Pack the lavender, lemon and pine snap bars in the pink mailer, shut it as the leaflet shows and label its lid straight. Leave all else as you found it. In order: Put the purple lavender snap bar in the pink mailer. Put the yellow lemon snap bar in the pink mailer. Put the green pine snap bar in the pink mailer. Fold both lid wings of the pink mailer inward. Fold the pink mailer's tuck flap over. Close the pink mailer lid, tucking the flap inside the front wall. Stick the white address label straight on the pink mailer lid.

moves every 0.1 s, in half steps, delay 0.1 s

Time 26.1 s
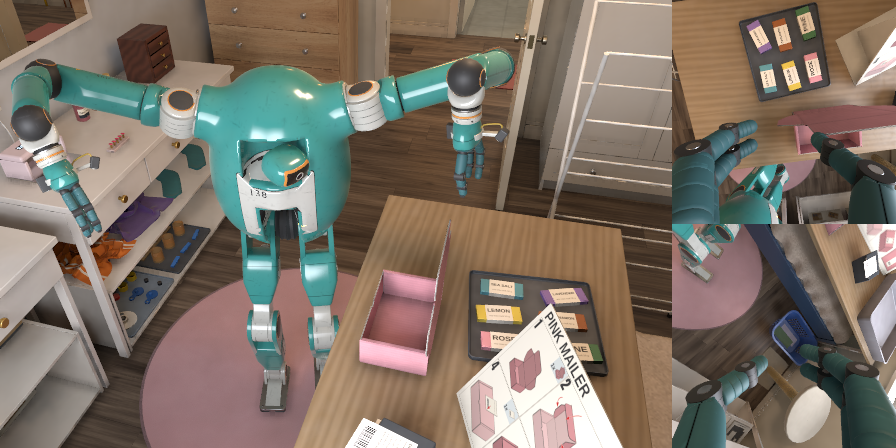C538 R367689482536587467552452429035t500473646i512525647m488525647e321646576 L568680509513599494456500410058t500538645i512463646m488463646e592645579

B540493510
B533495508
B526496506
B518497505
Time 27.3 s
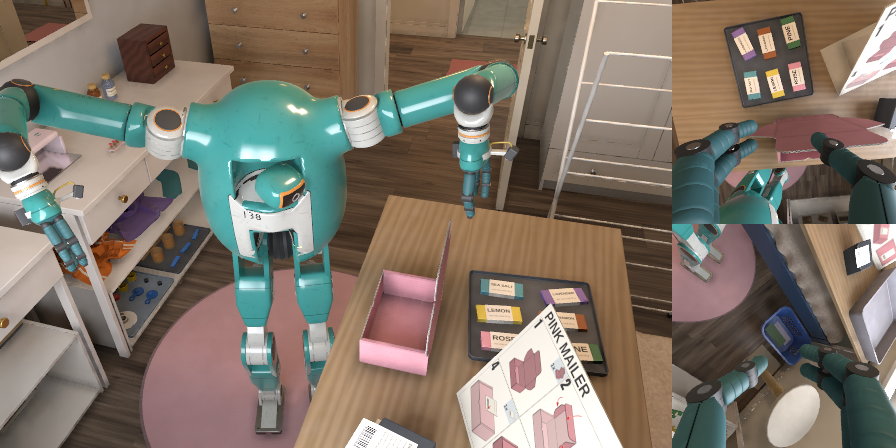C538 R368689459537587468554452431035t500473646i512525647m488525647e319646547 L569680493513599494459500409058t500538645i512463646m488463646e589645561

hold
hold
hold
L538536505500492500500
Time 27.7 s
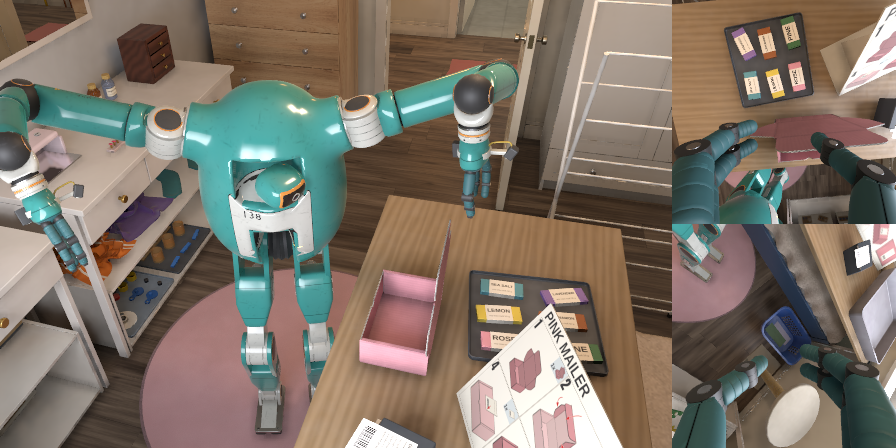C538 R368689459537587468554451431035t500473646i512525647m488525647e319646547 L569680493513599494459500409058t500538645i512463646m488463646e589645561

L576574512502484499500
L592588516502480499500
L592588516500482500500
L591588515500482500500
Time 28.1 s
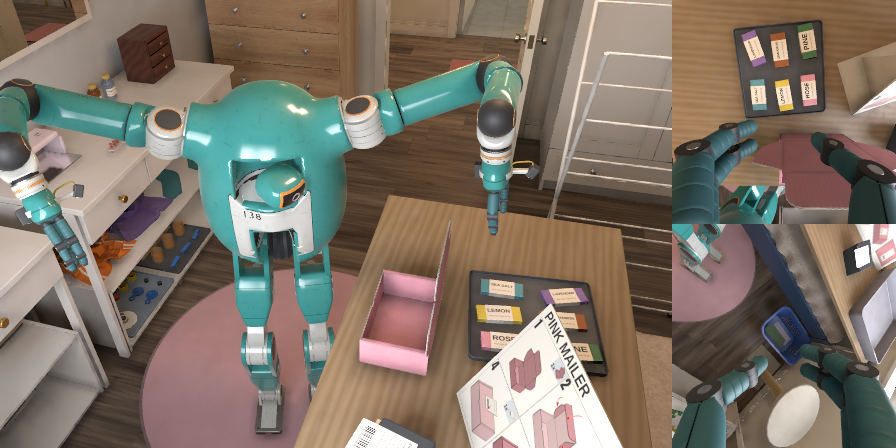C538 R368689459537587468554451431035t500473646i512525647m488525647e319646547 L584695496513599497470501405059t500538645i512463646m488463646e589646569

L588586514502482499500
L588588514502482499500
L591588515502480499500
L589588516502480499500
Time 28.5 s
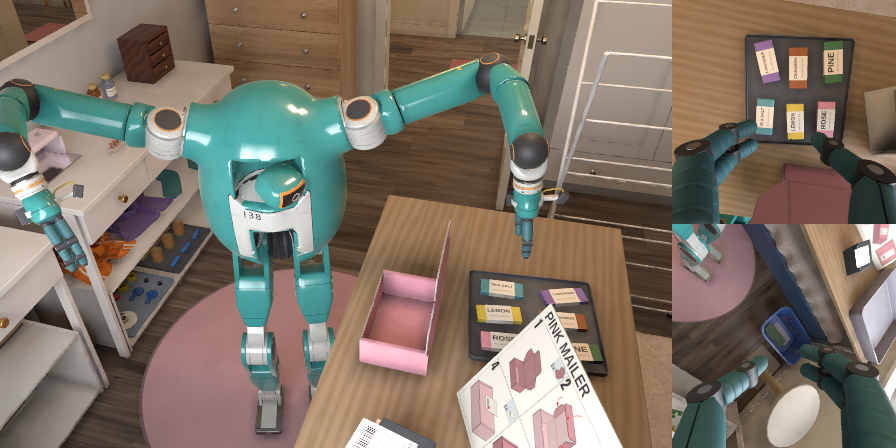C538 R368689459537587468554451431035t500473646i512525647m488525647e319646547 L603714499513599500483502401059t500538645i512463646m488463646e589646572

L588588514500482497500
L587588513500482497500
L587588513502482499500
L588590514500482500500
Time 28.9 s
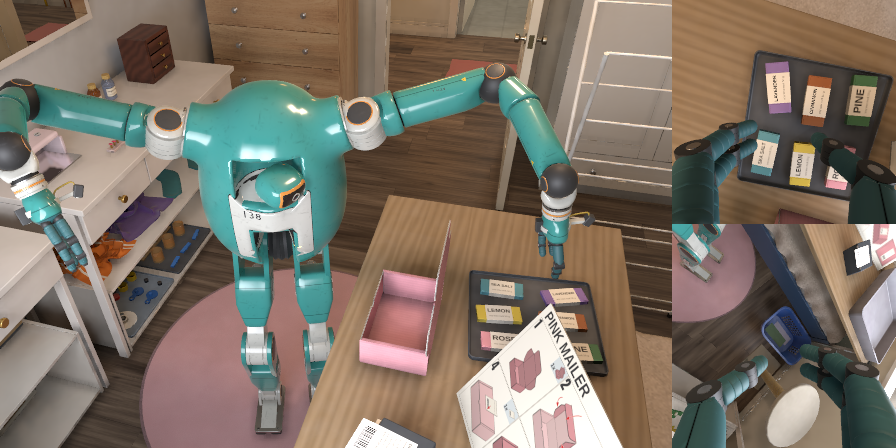C538 R368689459537587468554451431035t500473646i512525647m488525647e319646547 L623733503514599503498504400059t500538645i512463646m488463646e591650567

L581584512500482500500
L550550507
L517516501
L500500500
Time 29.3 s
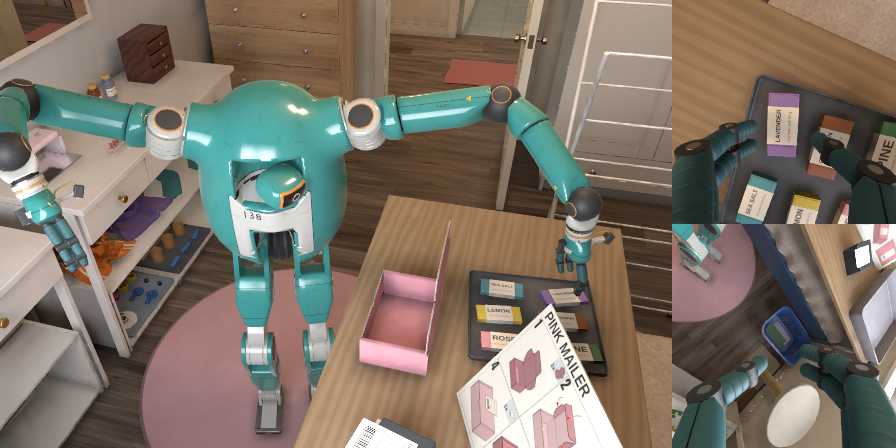C538 R368689459537587468554451431035t500473646i512525647m488525647e319646547 L637747505513599505507504400059t500538645i512463646m488463646e592658558

hold
hold
hold
L499500498
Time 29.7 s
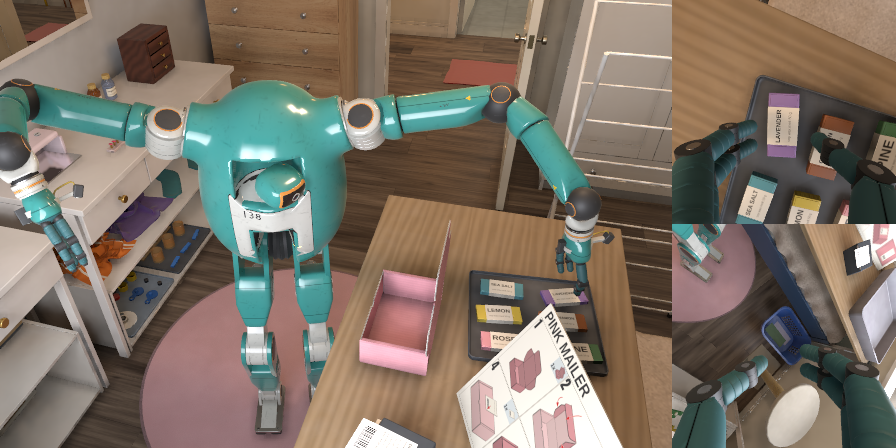C538 R368689459537587468554451431035t500473646i512525647m488525647e319646547 L637747505513599505507504400059t500538645i512463646m488463646e592658558

L499500498
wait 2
L498538501
Re500500500 L497574503e502522475
L497574503
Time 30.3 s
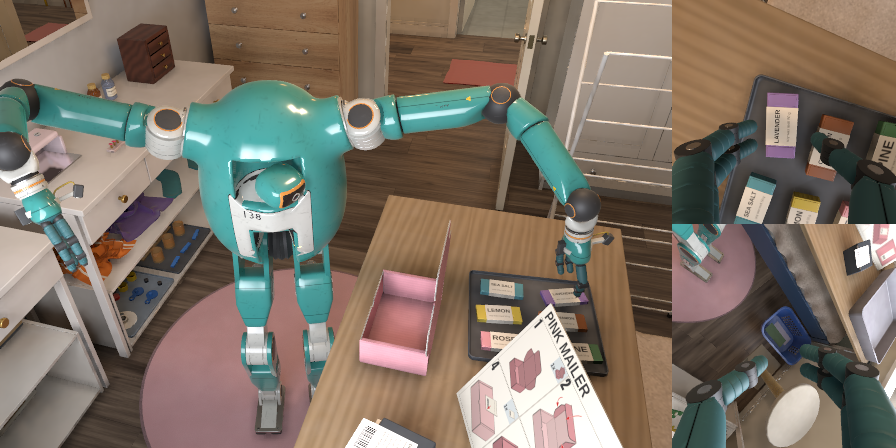C538 R368689459537587468554451431035t500473646i512525647m488525647e319646547 L636753505513599505507504400059t500538645i512463646m488463646e593661555

L499550498
L498526501
L498508501
hold
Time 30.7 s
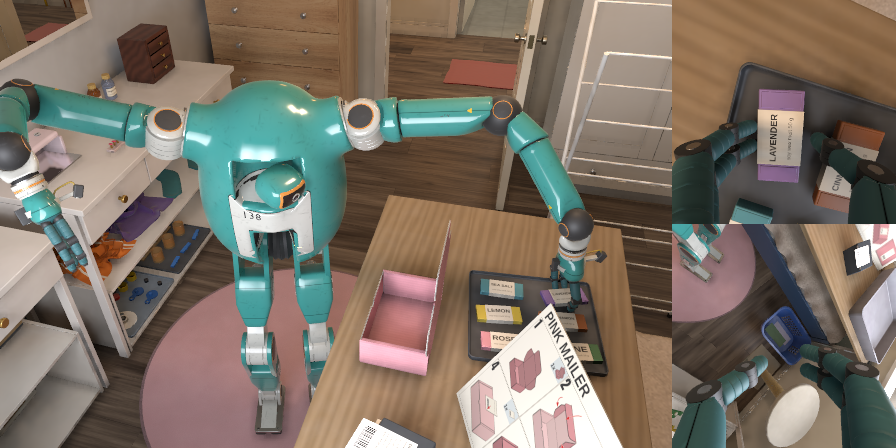C538 R368689459537587468554451431035t500473646i512525647m488525647e319646547 L636761505513599505507504400058t500538645i512463646m488463646e593663553

hold
Lt500496500i500504500m500504500
Lt500488500i500512500m500512500
hold
Lt500488500i500511500m500511500
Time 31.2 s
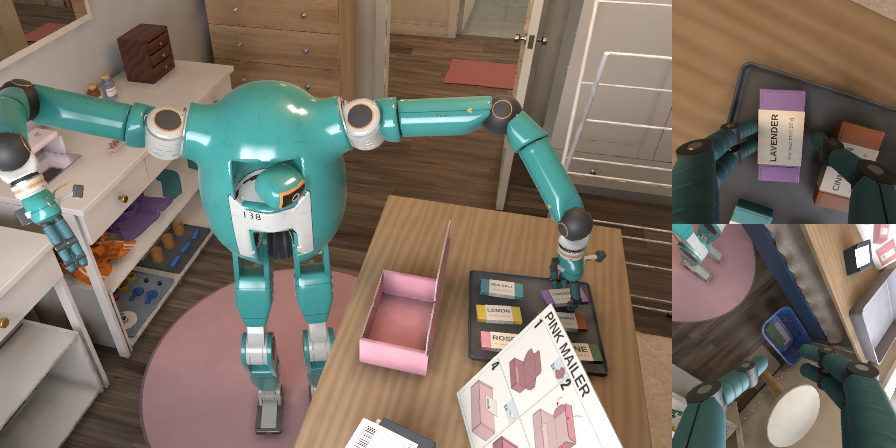C538 R368689459537587468554451431035t500473646i512525647m488525647e319646547 L636761505513599504507503400053t500536645i512466647m488466646e593663553

Lt500496499i500503499m500503499
Lt500489497i500507498m500507498
L500500503t500483495i500511497m500511497
L498460501i500511497
L494414500502502499500t500483496i500513497m500513497
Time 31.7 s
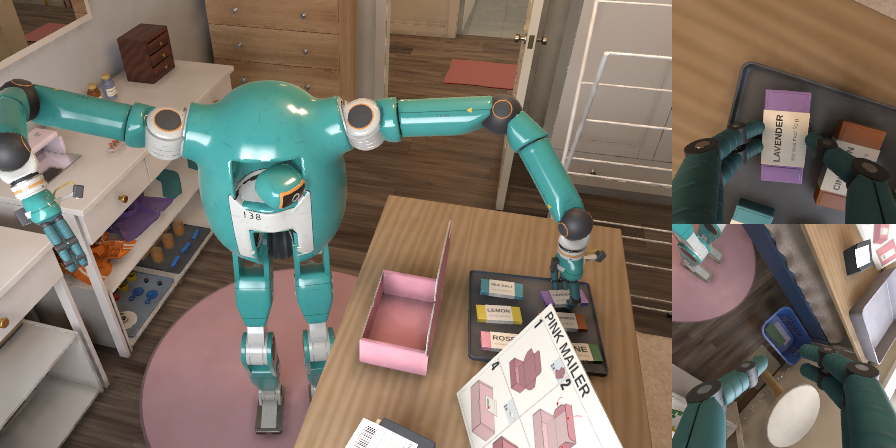C538 R368689459537587468554452431035t500473646i512525647m488525647e319646547 L636761505513599505507504400043t500531645i512471647m488470646e593663553

L476394497502510499500
L455398493500520500500
L436404489500530500500
L424408488501534502500
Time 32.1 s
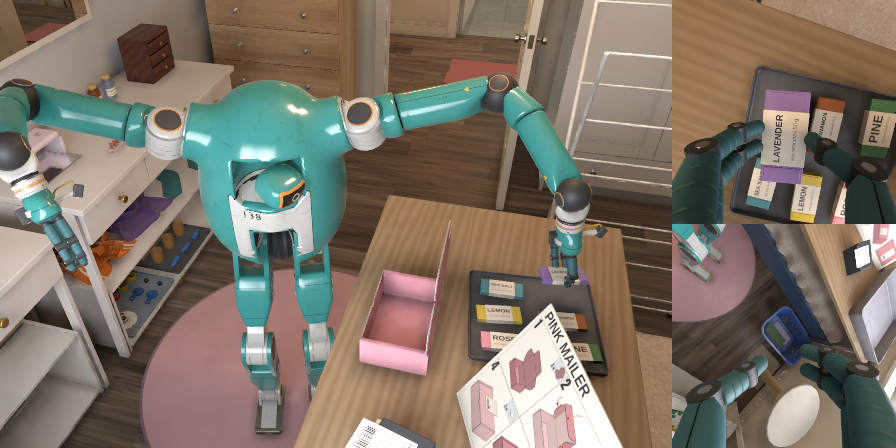C538 R368689459537587468554451431035t500473646i512525647m488525647e319646547 L629739504514599503497504400043t500530645i512471647m488470646e592654562

L419408488501536502500
L419408488501538502500
L417408486501538502500
L417408486501536502500
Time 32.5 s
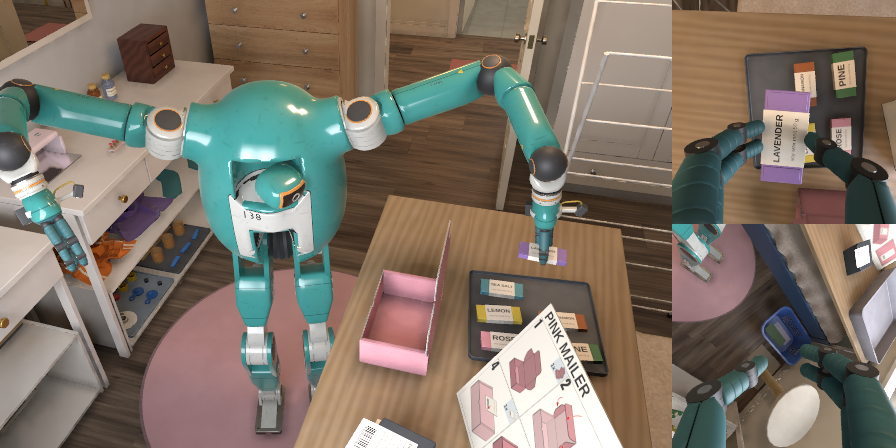C538 R368689459537587468554451431035t500473646i512525647m488525647e319646547 L611719501515599499469504405043t500530645i512471647m488470646e589647572

L419410488501536502500
L416410487501538502500
L412416486500538503500
L407426487500538503500
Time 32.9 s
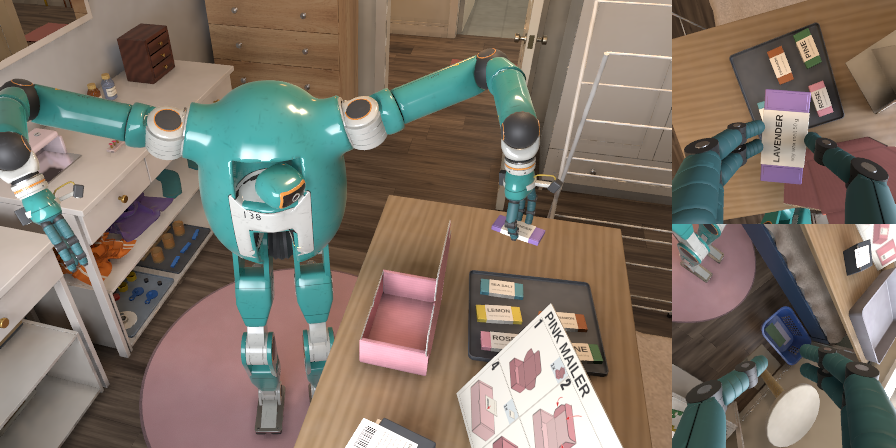C538 R368689459537587468554451431035t500473646i512525647m488525647e319646547 L593699499515599495444504417043t500530645i512471647m488470646e588645575

L403442488501540502500
L396458486501542502500
L388474485501544502500
L383486486501544502500
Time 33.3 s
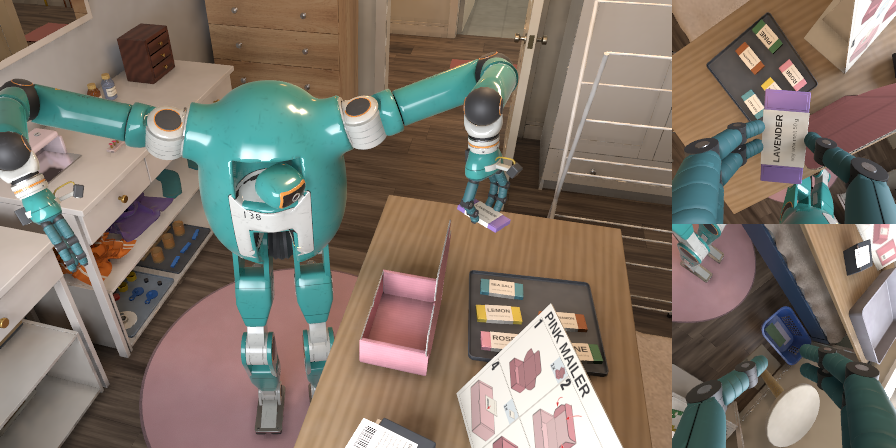C538 R368689459537587468554451431035t500473646i512525647m488525647e319646547 L569687495512599491419505441043t500530645i512471647m488470646e589645567

L380496489500546503500
L383506489498544501500e494498434
L396522486500542500500
L415538483501540502500
